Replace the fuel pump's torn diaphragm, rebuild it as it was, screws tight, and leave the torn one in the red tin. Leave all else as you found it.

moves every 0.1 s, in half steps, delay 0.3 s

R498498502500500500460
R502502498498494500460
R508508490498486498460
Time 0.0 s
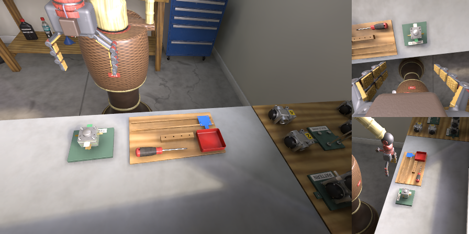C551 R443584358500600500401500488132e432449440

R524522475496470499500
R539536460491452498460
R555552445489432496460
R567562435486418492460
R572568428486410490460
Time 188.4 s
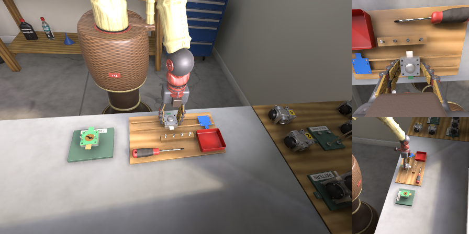C551 R511637359500600500402500481063e474483409

R487460494500500498460
R471450485500500500460
R443452468
R416466452
R398478441500500500463
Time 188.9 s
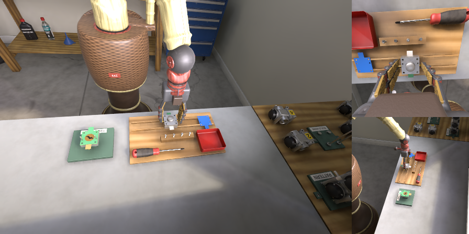C551 R510634359500600500402500481069e473480410

R393480438
R393478438
R393478438
R393478438
R395478438
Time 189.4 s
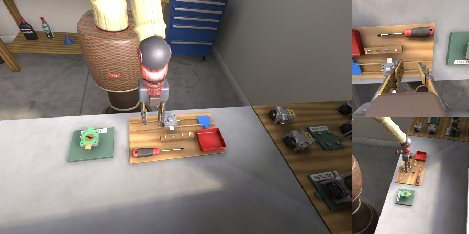C551 R490626346501600500402501481039e460476407

R393480438
R393480438498498502500
R395482440
R400486441
R418508454
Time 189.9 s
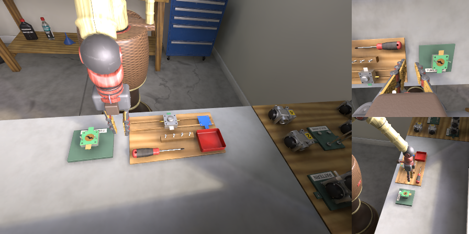C551 R464621330501600500402501481027e445476401

R445532467
R473546487
R491540496
R498522500
hold
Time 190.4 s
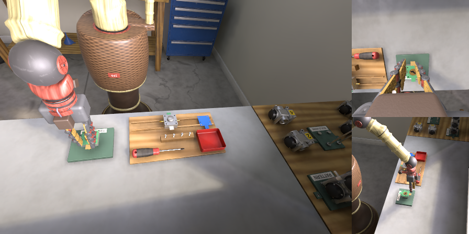C551 R442622317501600500402501480027e434481393

hold
R499498504
R498508502
R500516502
R500520502
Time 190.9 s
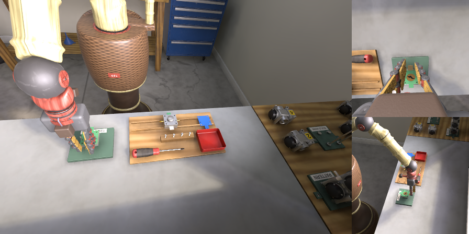C551 R441628316500600500402500480027e434484391

R500516502
R498508502
hold
hold
R498496502500500500486
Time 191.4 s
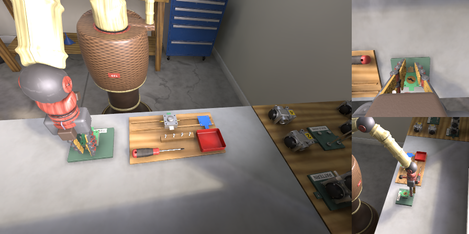C551 R441632316500600500402500480027e434487389

hold
hold
hold
hold
hold
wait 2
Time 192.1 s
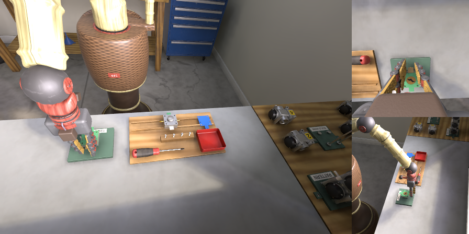C551 R441633316500600500402500480024e434487389

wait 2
R498486502
R498474502
R498462502
R501458504
R514456510
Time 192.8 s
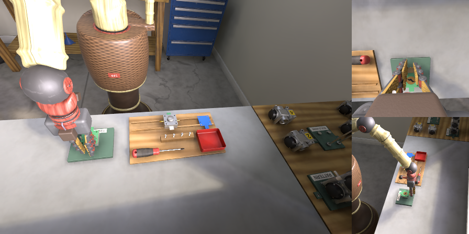C551 R441632316500600500402500480017e434487389

R532460519
R563474535
R590488549
R606498558
R609498559
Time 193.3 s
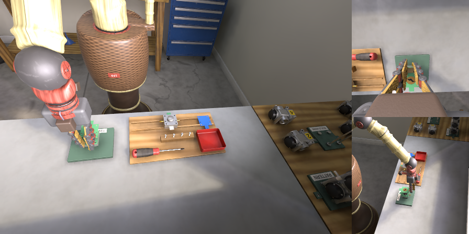C551 R444623318500600500402500480017e436480394

R606498558502502498500
R602502557
R586516547
R568534538
R543554525
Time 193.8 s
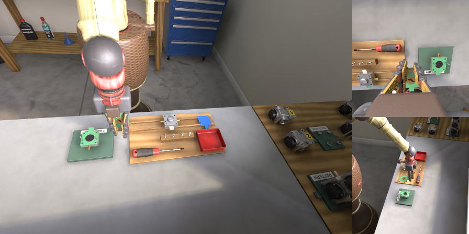C551 R467622330499600499402499480017e449476401

R523560514
R505552507
R498534502
R498514502
hold
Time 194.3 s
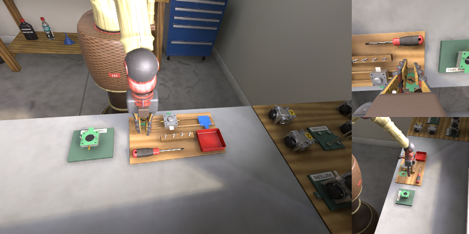C551 R485632339499600501402499481017e459481401

R498496502
hold
hold
hold
R498504500
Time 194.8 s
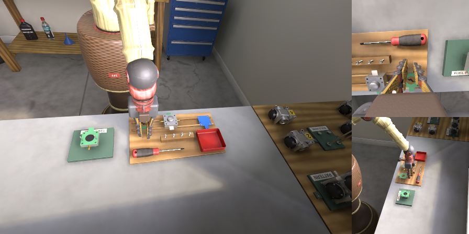C551 R485637340500600500402500481017e459484399

R498512500
R498516500
R498512500
R498504500
R498498502
R498496502
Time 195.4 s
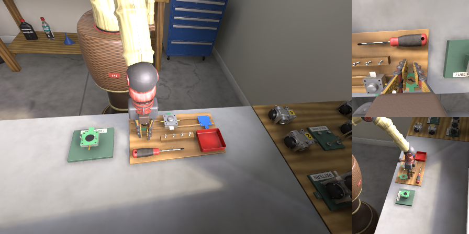C551 R485640339500600500402500481017e460486398

hold
R498496502498500500510
Re504502487
R498496502
hold
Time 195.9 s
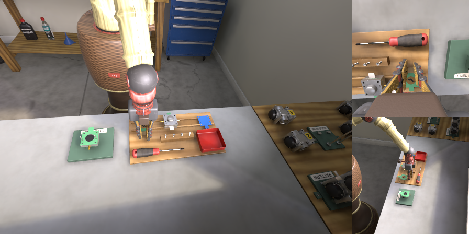C551 R485641339500600500402500481017e460487397

hold
hold
R498494500
R498484500
R498468502500498498500
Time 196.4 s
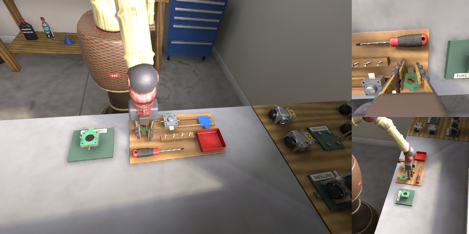C551 R485641339500600499402499481027e460486397

R503444506500496498500
R512426508500492500537
R540422517500474500500
R568434528502456502500
R597458539502438502500
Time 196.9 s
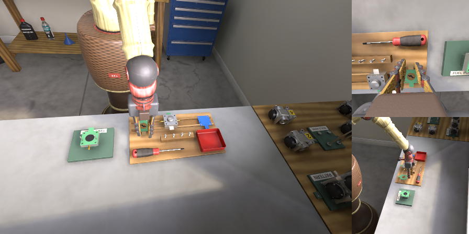C551 R486635339500600499402500480027e459483400

R614482546500428500500
R621496549500424500500
R621498551500422500500
R621498551502422500500
R621496551502422498500
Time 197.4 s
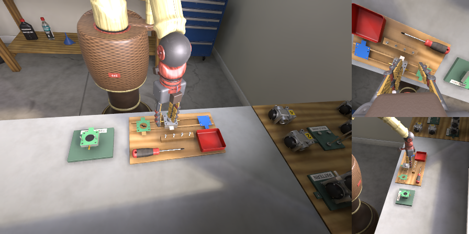C551 R508622348500600499422499437053e467476409

R621496549502422498500
R618498547500424498500
R606510546500432498500
R588526539500442498500
R557544524500460498500
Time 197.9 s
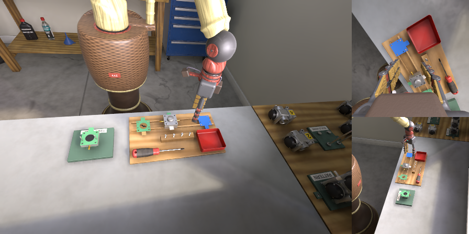C551 R536622359499600500474500403064e483480415

R529556513500478498500
R507552505
R500536502
R498514500
R496502503500500498500
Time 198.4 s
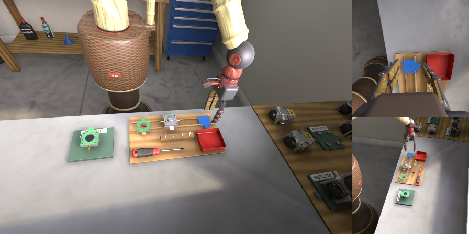C551 R556633368499600500519500402064e496490417

hold
hold
R496508503
R496516503500498500500
R495520505
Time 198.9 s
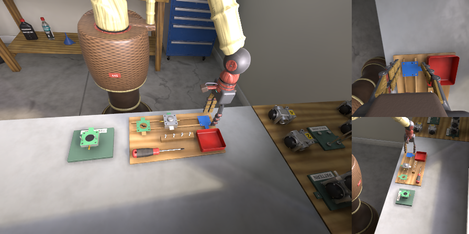C551 R556636368500600500519500402064e497493416

R498514502
R496508503
hold
hold
R498496502500500500488
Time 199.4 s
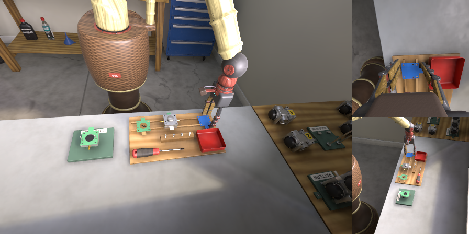C551 R556640368500600500520500402064e498495415

hold
hold
hold
hold
hold
hold
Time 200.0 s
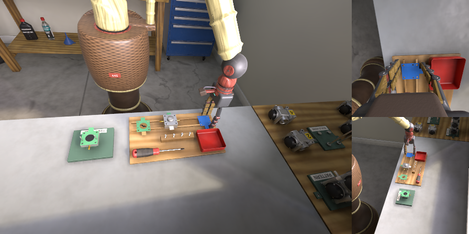C551 R556641368500600500520500402063e499496415

R498496502500500500496
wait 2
R496486501
R496472501
R498450500
R496432501
R487414498
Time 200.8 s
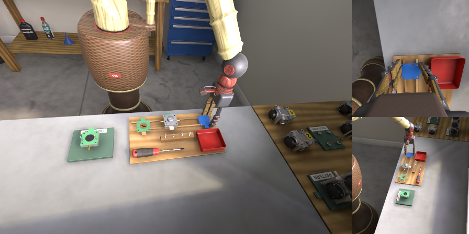C551 R556640368500600500520500402055e498496415

R468410494
R438430481
R407462470
R388486466
R385494462
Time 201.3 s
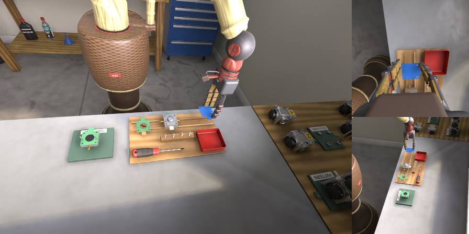C551 R554624367500600499520499402055e492485419

R384496464
R384496464
R384496464
R384496464
R383496462
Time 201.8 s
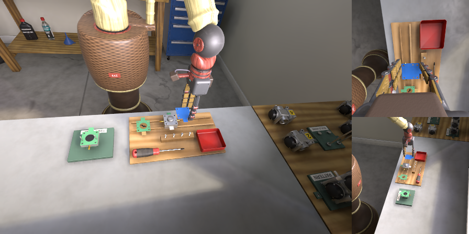C551 R525619357501600500520500402055e477476416

R383496462
R384498464
R384496464
R386496464
R386496464
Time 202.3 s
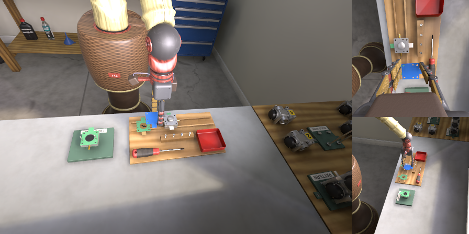C551 R495619347501600500520500402055e462473411

R384498464
R383496462
R383496462
R388498464
R407508470
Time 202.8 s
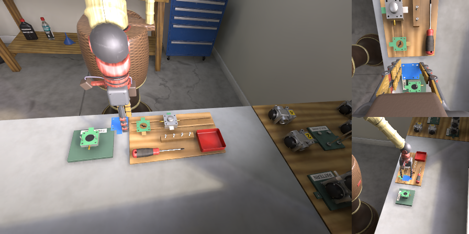C551 R466619338501600500520500402055e448472407

R433520478
R464528490
R485526497
R498514500
hold
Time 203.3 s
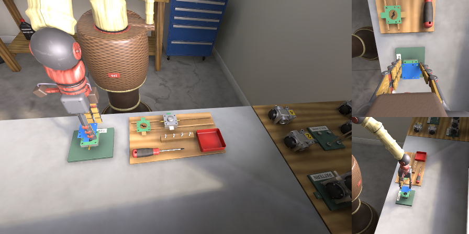C551 R444621330501600500520500402055e436474401

hold
hold
R498506502500500498500
R498516502499500496500
R498522502
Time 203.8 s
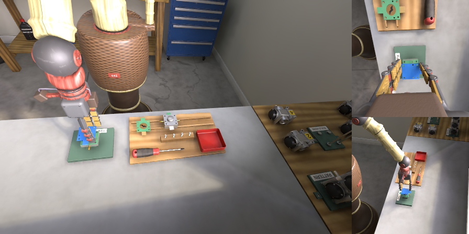C551 R443625330500600500520500402055e435476399

R498522502
R498520502
R498516502
hold
R498500502
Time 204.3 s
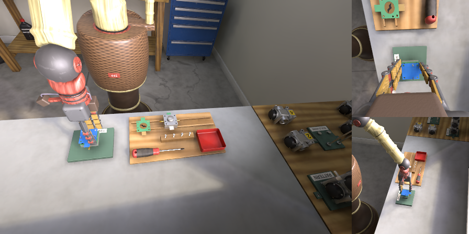C551 R443629330502600500520499402056e435479397

hold
hold
hold
R498496502500500500510
R498496502500500500508
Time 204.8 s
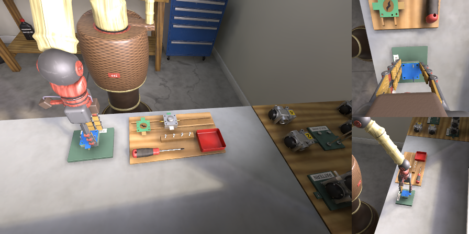C551 R443632330502600500520499402055e435480396

hold
hold
hold
hold
hold
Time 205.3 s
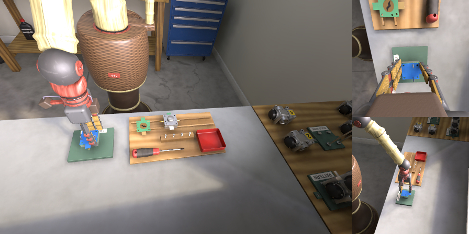C551 R443631330501600500520499402056e435480396

hold
R498490502
R498478502
R505462507500508498463
R518450519500522498500
R539454538500548500500
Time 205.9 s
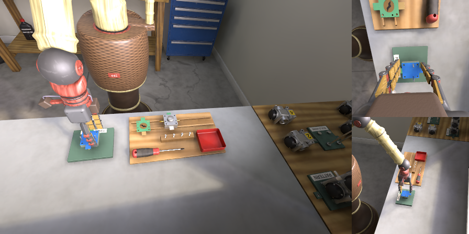C551 R443631330501600500520500402064e435480396

R562474562502576502500
R579492575502594500500
R583498578502600500500
R583496578502600500500
R582498581502602500500
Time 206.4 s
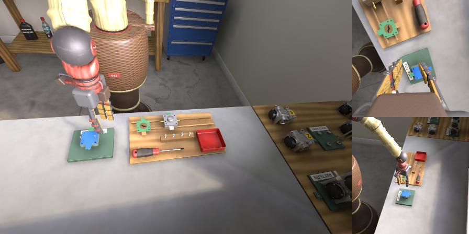C551 R450622337501600499488499401051e438472405

R577504577502598498500
R572516570502590498500
R557534555502570498500
R535554534502546498500
R515556518502524498500
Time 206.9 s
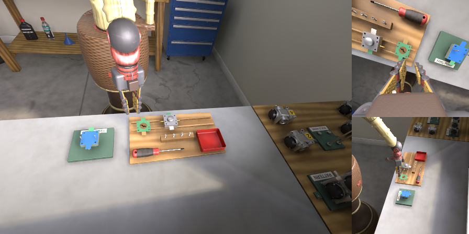C551 R473623359500600499412499453027e450468415

R503546508
R498526502
hold
R498498502
hold
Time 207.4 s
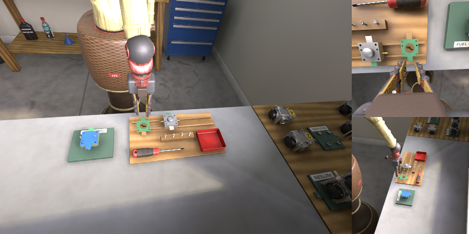C551 R480635365500600500402500480027e457474412

hold
R498508500
R498518500
R498522502
R500516500
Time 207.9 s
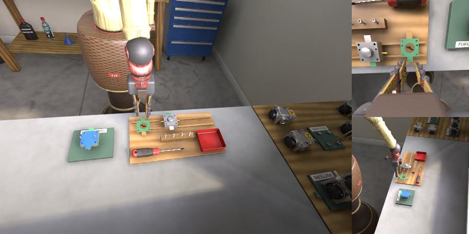C551 R480636365500600500402500480027e458475411

R498508502
hold
hold
R498496500500502500486
hold
